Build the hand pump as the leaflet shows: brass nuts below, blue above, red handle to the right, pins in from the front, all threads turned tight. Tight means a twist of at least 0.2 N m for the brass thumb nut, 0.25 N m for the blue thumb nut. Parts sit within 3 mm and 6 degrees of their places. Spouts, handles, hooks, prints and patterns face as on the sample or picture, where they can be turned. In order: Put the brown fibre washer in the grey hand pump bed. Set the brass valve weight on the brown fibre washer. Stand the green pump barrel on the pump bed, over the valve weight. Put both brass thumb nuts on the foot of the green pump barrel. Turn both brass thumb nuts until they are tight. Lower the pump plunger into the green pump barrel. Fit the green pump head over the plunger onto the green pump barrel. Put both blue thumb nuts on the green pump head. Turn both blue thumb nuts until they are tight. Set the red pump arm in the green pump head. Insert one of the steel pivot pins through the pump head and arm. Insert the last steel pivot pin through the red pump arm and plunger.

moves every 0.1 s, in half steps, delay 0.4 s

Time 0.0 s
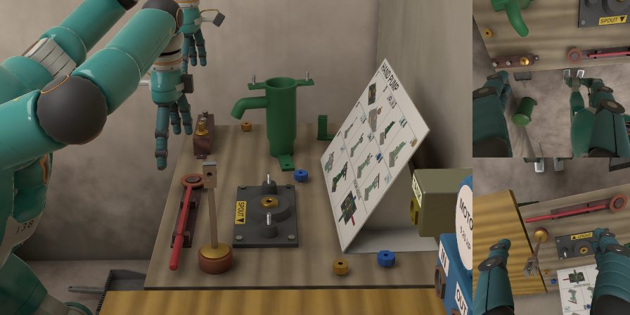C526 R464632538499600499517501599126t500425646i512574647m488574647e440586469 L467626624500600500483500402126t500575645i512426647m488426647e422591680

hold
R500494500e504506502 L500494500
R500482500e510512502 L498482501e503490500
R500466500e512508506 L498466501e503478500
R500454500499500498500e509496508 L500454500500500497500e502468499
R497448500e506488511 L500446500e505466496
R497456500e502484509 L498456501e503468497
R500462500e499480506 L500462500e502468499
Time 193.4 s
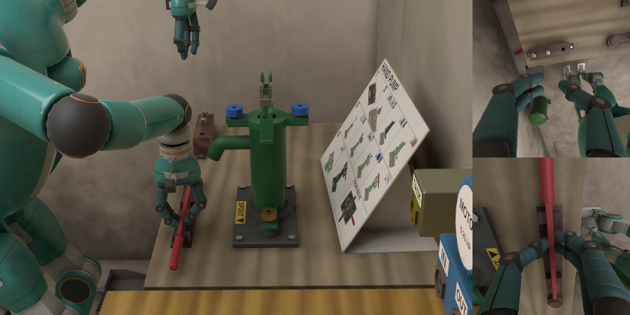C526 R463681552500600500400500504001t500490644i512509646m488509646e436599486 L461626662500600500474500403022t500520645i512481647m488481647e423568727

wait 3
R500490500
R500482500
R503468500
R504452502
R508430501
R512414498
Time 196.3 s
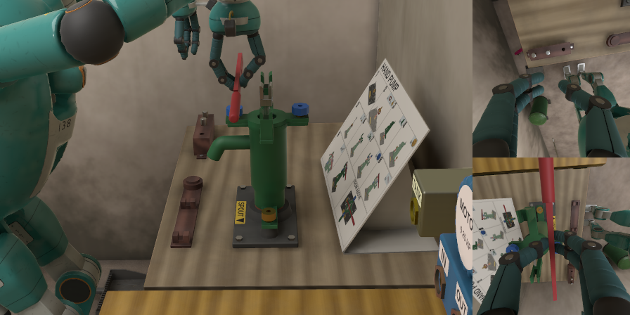C526 R496606550499600500400499504001t500490644i512509646m488509646e443567499 L461626662500600500474500403022t500520645i512481647m488481647e423568727

hold
hold
R508498501498500501500
R517500499498502504500e512496521
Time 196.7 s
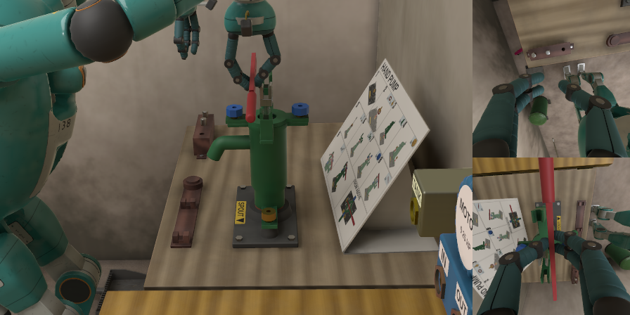C526 R501606549500600500400500504001t500490644i512509646m488509646e446568503 L461626662500600500474500403022t500520645i512481647m488481647e423568727

R524504498498502507500e515498529 L500500500
R523510500498502507500e514502527
R514514501e506504513
R504520499e503508500
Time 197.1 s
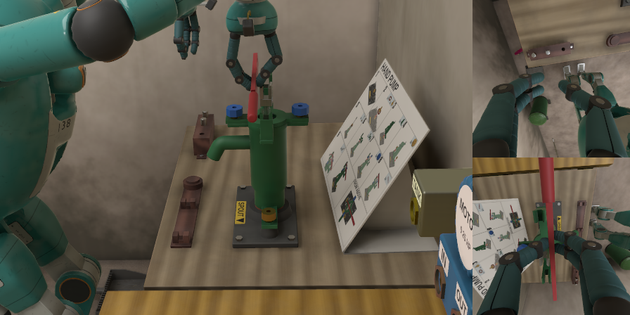C526 R502607549499600499400499504001t500490644i512509646m488509646e446568504 L461626662500600500474500403022t500520645i512481647m488481647e423568727

R500522500e502510496
R500524500e501512494
R500518500e498506494
R499518498
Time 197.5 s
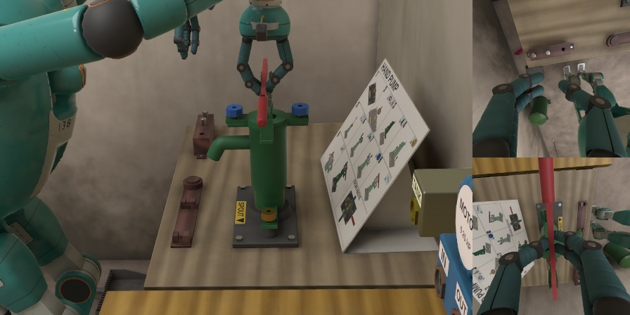C526 R506609549495600498400495505001t500490644i512509646m488509646e449568509 L461625662500600500474500403022t500520645i512481647m488481647e423568727

R497514500
R497514500
R497506500
hold
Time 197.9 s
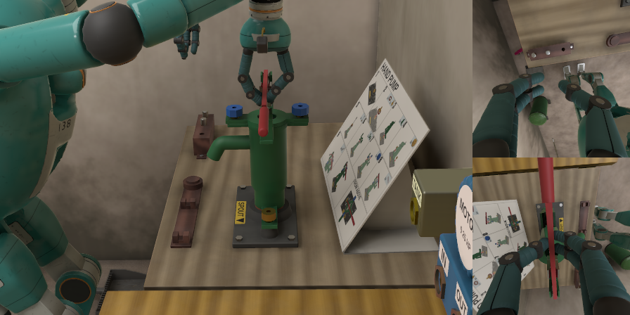C526 R507614549496600498400496505001t500490644i512509646m488509646e449570508 L461625662500600500474500403022t500520645i512481647m488481647e423568727

hold
hold
R497498503
hold
R500496503
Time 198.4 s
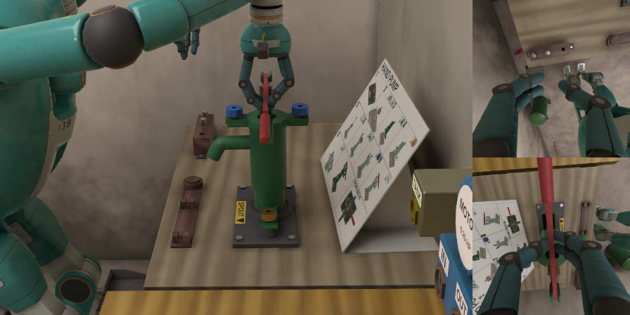C526 R507617549496600498400496505001t500490644i512509646m488509646e449571507 L461626662500600500474500403022t500520645i512481647m488481647e423568727

R500496503
hold
hold
R500496500
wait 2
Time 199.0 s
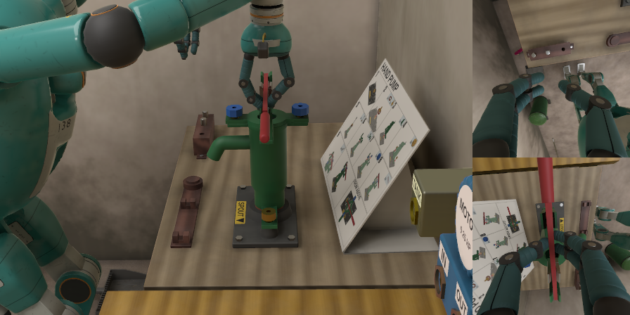C526 R507617550495600498400495505001t500490644i512509646m488509646e449571508 L461626662500600500474500403022t500520645i512481647m488481647e423568727

hold
hold
hold
R500496500
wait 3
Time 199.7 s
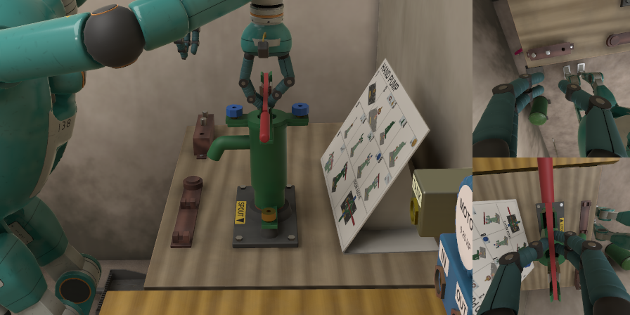C526 R507616550495600498400495505001t500490644i512509646m488509646e449571508 L461626662500600500474500403022t500520645i512481647m488481647e423568727

R500496500
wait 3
R500500500t500515493i500486494m500487494
Rt500501500i500499500m500499500
Rt500499500i500501500m500501500
Rt500498500i500502500m500502500
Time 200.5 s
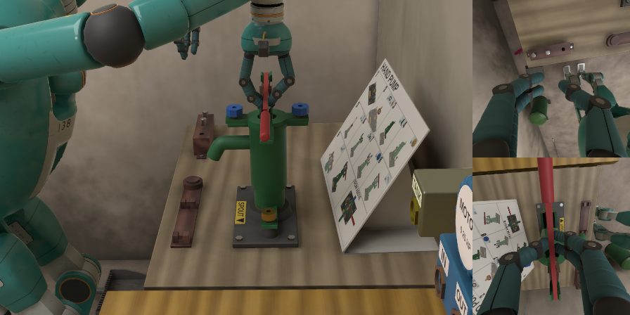C526 R507616549495600498400495505001t500490644i512509646m488509646e449571508 L461626662500600500474500403022t500520645i512481647m488481647e423568727

Rt500497499i500503499m500503499
Rt500495499i500506499m500505499
Rt500494500m500505500
Rt500496501i500504501
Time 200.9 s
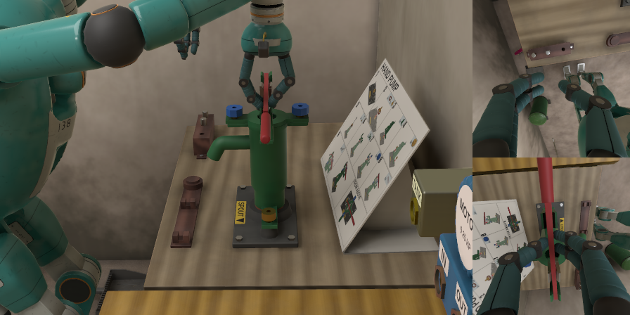C526 R507616549495600498400496505006t500488645i512511647m488511647e449571508 L461626662500600500474500403022t500520645i512481647m488481647e423568727

Ri500502501
hold
hold
hold
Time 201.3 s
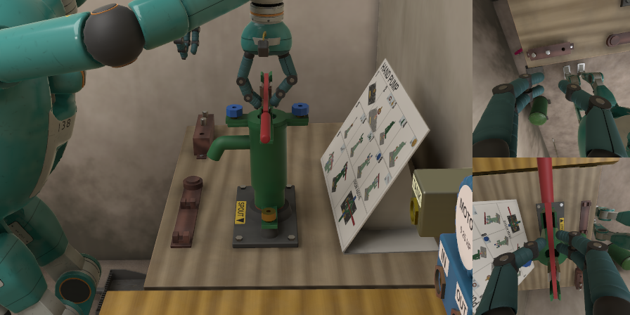C526 R507616549495600498400496505016t500483645i512516646m488516646e449571508 L461626662500600500474500403022t500520645i512481647m488481647e423568727

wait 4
R500496500 L503510503500504500500
R500488500 L505522509500510500500
R497478500 L509540518500518500500
R493472498 L513556526500524500500
R478472492 L515572531500530500500
R459478487 L518580535500536500500
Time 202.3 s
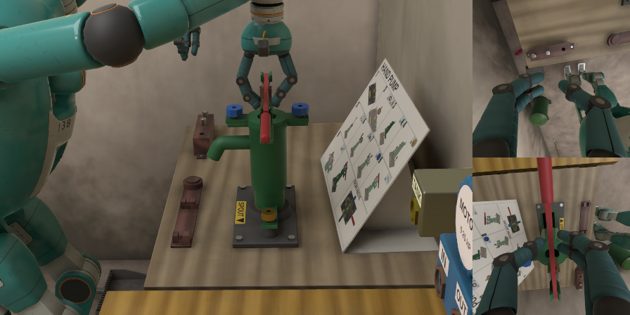C526 R507616549495600498400495505018t500482646i512517647m488517646e449571508 L461627663500600500472500404022t500520645i512481647m488481647e423568727

R440490479502502499500 L519582536500538500500
R423502475502502499500e455498431 L516580536502536499500
R415510471500500497500e443496426 L515572531502532499500
R409514470e438496429 L514562527500528500500
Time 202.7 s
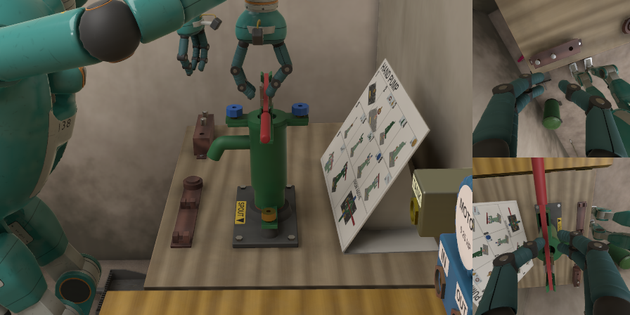C526 R503610548496600498400496505018t500482646i512517647m488517646e448569507 L464641668500600500453500412022t500520645i512481647m488481647e422572729

R409512470502500499500 L511544520500520500500
R409514470 L504528512500512500500
R412514471502500499500 L501512504
R416512473
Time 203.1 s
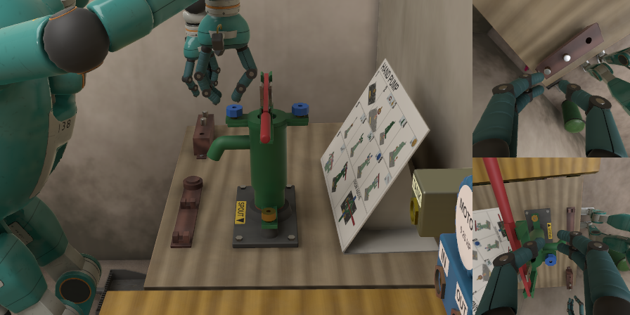C526 R486611543498600499400498506018t500482646i512517647m488517646e439568493 L468657676500600500432500427022t500520645i512481647m488481647e422578731

R427512477
R442510482
R462506487500500500500
R478502492
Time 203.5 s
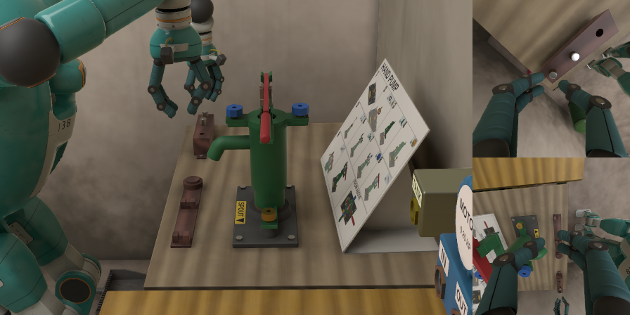C526 R467614536500600500400500506018t500482646i512517647m488517646e424568479 L469663678500600500426500432022t500520645i512481647m488481647e422580731

R490502498
hold
hold
hold
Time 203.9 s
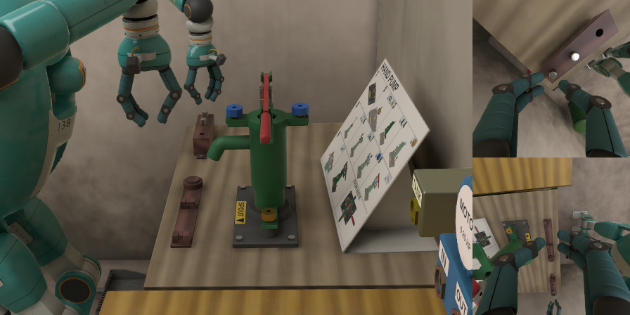C526 R455615533500600500400500506018t500482645i512517647m488517646e413567473 L469662678500600500427500432022t500520645i512481647m488481647e422580731

hold
hold
L502500499
hold
hold
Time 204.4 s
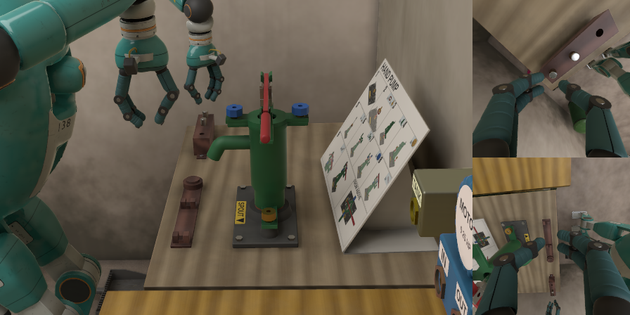C526 R455615533500600500400500506018t500482646i512517647m488517646e412567472 L469662678500600500427500432022t500520645i512481647m488481647e422580731

hold
L499504498
L497510497
L496522495
L496532495
L497534497
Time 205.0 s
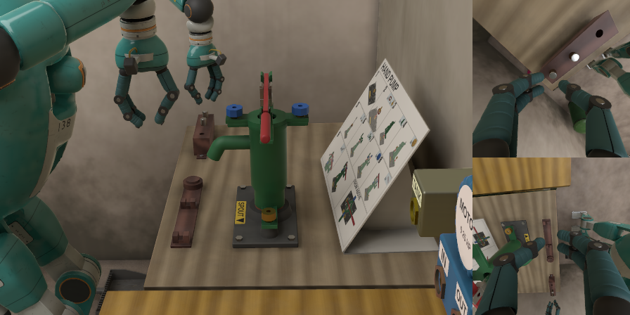C526 R455615533500600500400500506018t500482645i512517647m488517646e412567472 L469662677500600500427500432022t500520645i512481647m488481647e422580731

L499532498
L499522498
L500512500
hold
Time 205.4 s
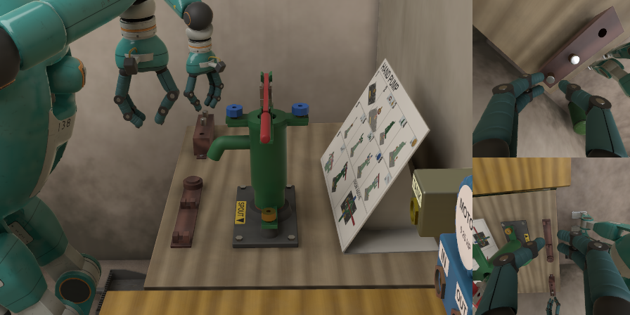C526 R455615533500600500400500506018t500482645i512517647m488517646e412567472 L469668677500600500427500432022t500520645i512481647m488481647e423582730

L500502500
Lt500496500i500505500m500505500
Li500506500
Lt500495500m500506500
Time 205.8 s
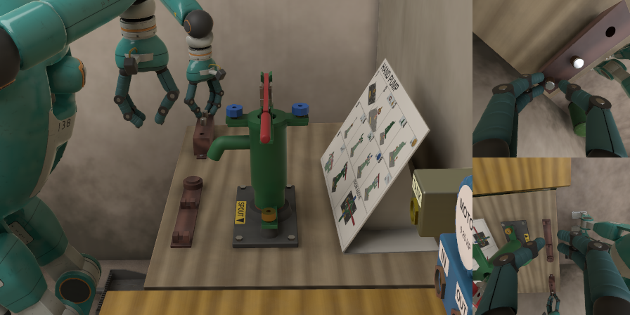C526 R455615533500600500400500506018t500482645i512517647m488517646e412567472 L468672676500600500427500432022t500520645i512481647m488481647e425584730

Lt500495500i500506500m500506500
Lt500496500i500506500m500506500
Lt500495500i500506500m500506500
Lt500501500i500503499m500506499
Lt500498499i500503499m500502499
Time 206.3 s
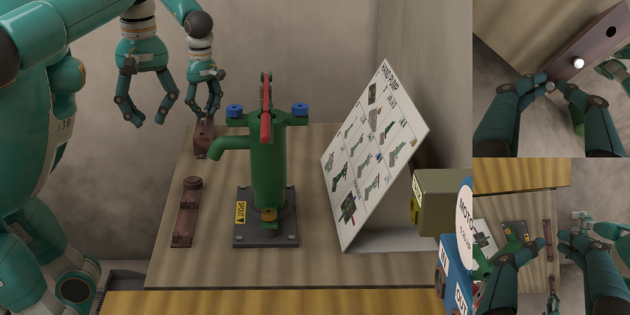C526 R455615533500600500400500506018t500482646i512517647m488517646e412567472 L469672676500600500427500432014t500516645i512486647m488485647e425584730

Lt500494498i500505498m500504498
Lt500492497i500504498m500503498
hold
Lm500504498
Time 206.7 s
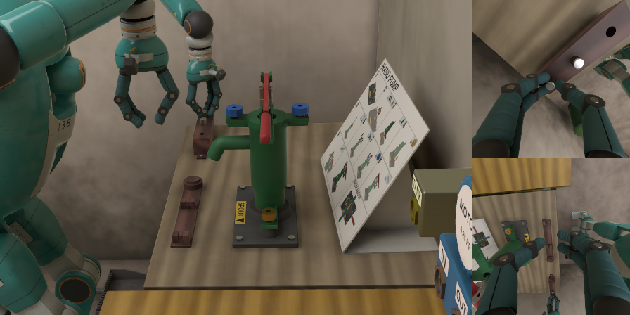C526 R455615533500600500400500506018t500482645i512517647m488517646e412567472 L469672676500600500427500432007t500514646i512490648m488490647e425584730

Li500505498
hold
hold
R497500490 L500492500
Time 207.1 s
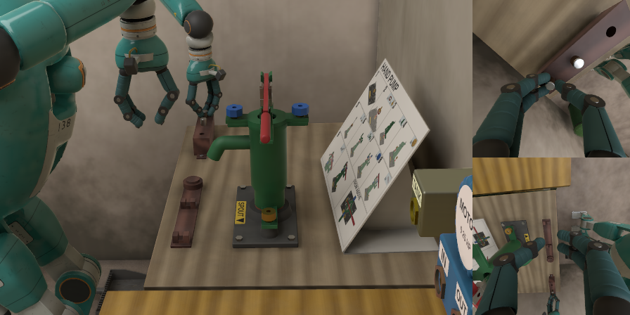C526 R455615533500600500400500506018t500482646i512517647m488517646e412567472 L468672676500600500427500432006t500513645i512490647m488490647e425584730

R494500477 L500484500
R490500465 L500470500e494480502
R487500462e455492485 L502456496500500497500e492474499
R488500466e460490489 L507444487501498494500
R493496475 L514434476498494488500
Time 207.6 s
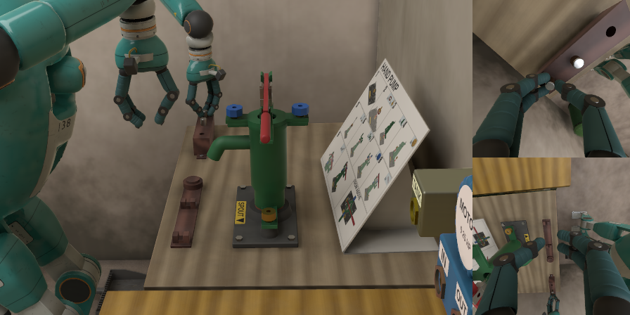C526 R455615532500600500400500506018t500482646i512517647m488517646e411567472 L469672676500600500427500432006t500513645i512490647m488490647e424584730

R497504487 L521436460496490483500
L530430445496488475500
L535430435496486473500
L540428432496484470500
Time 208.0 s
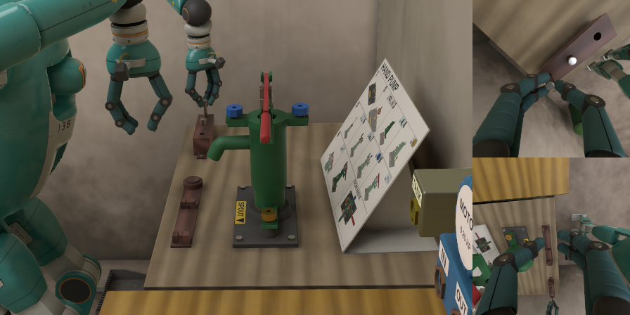C526 R452615524500600500400500506018t500482646i512517647m488517646e402566469 L469662675502600500427502432006t500513645i512490647m488490647e423579730

L539428430495484468500
L539428430494486467500
L539428430494486467500e544482462
L539430430493486469500e548478454
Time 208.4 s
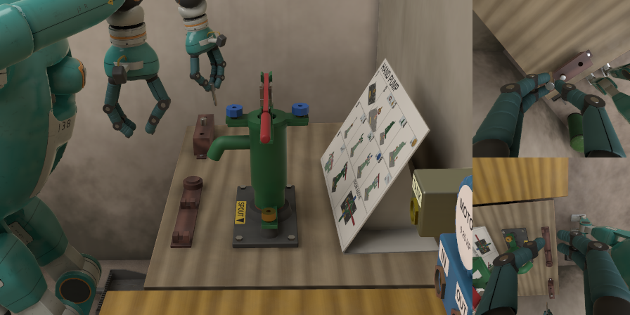C526 R452615523500600500400500506018t500482646i512517647m488517646e401566469 L476647664519598498434511425006t500513645i512490647m488490647e426576728

L539430430490486469500
L539430430488486469500
L539430430488488469500
L537430431489488468500
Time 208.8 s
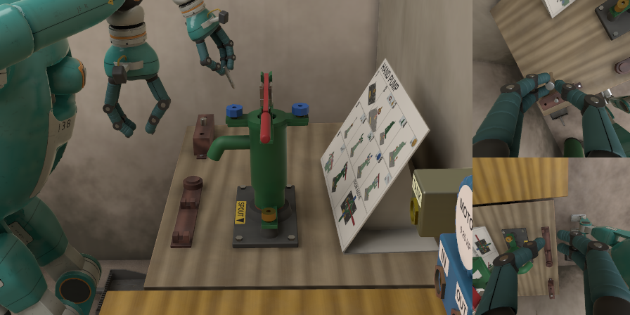C526 R452615523500600500400500506018t500482646i512517647m488517646e401566469 L485631649542591498448522418006t500513645i512490647m488490647e435573721

L536430430489488468500
L533434430488488469500
L522446426488490469500
L506460421488490469500
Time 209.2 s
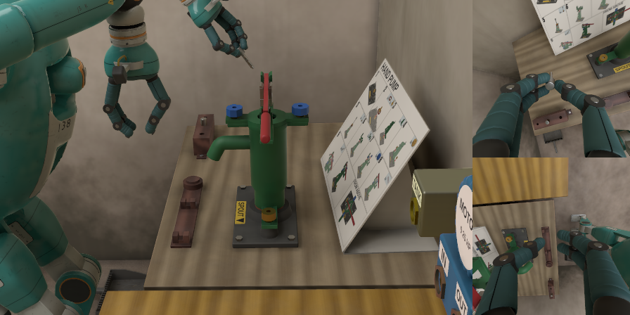C526 R452615523500600500400500506018t500482646i512517647m488517646e401566469 L493616633562578496462526411006t500513645i512490647m488490647e445570710

L484476413486490467500e536490407
L466490407486492467500e530482396
L456498404485494469500e517468381
L453500404485494469500e504454371
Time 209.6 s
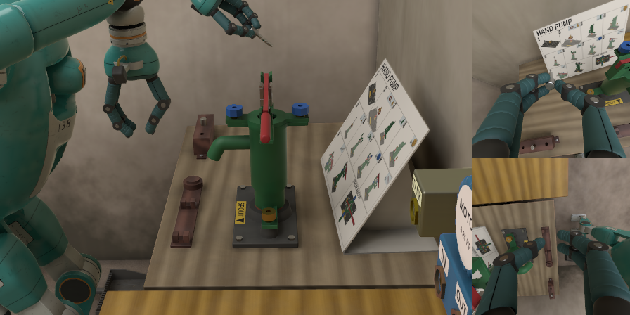C526 R452615523500600500400500506018t500482646i512517647m488517646e401566469 L501601617579561496476525406006t500513645i512490647m488490647e454567695

L454508408485496469500e489452362
L458516416483496470500e478462364
L467532434483496470500e475478376
L478554454485498471500e476506388
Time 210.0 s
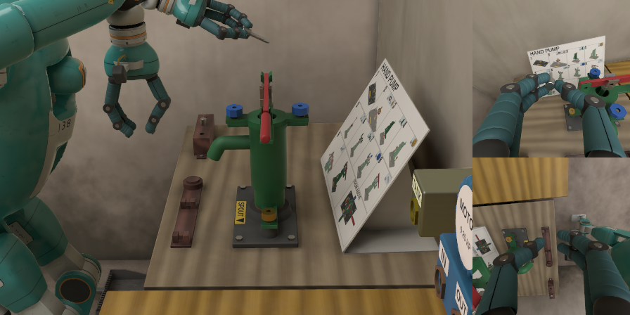C526 R452615523500600500400500506018t500482646i512517647m488517646e401566469 L495598598591541496488519403006t500513645i512490647m488490647e460563672

R500500500 L488564476486500476500e480518408
L495566491486500480500e481526425
L499546498490500485500e484522446
L499530498497500493500e490514469
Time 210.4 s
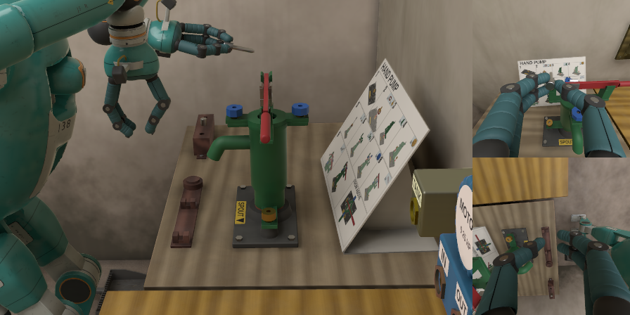C526 R452615523500600500400500506018t500482646i512517647m488517646e401566469 L486601580598518496495509401006t500513645i512490647m488490647e456556643

L500512500497500497500e496504488
hold
hold
hold
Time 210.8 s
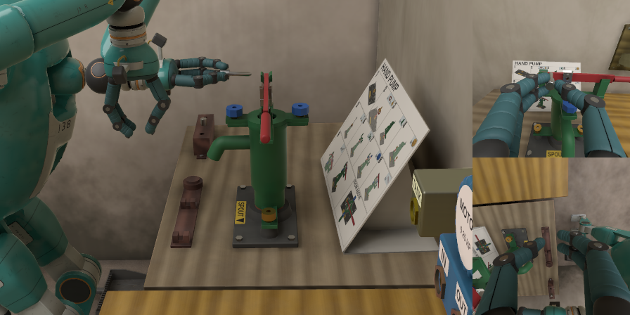C526 R452616523500600500400500506018t500482646i512517647m488517646e401567469 L485614577600501496496501400006t500513645i512490647m488490647e452560626

L501502504
L502506509500498500500e495494494
L504512515e492494491
L507514518502496499500e496494495
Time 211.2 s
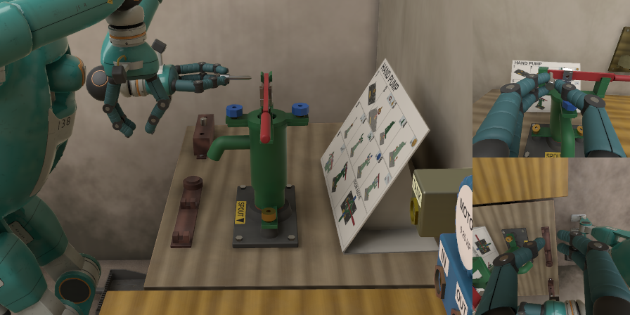C526 R452616523500600500400500506018t500482646i512517647m488517646e401565469 L485616577600500496496500400006t500513645i512490647m488490647e451561624

L511510517e495496494
L510512512e495496494
L511506507e494494492
L511498501e489486493
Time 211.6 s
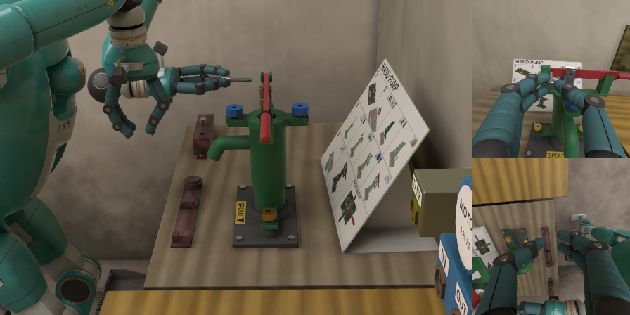C526 R452616523500600500400500506018t500482646i512517647m488517646e401566469 L485617579600500497497500400006t500513645i512490647m488490647e451560623

L512500498e492492493
L512500498e491492492
L510498500e487486490
L507500499e490490490
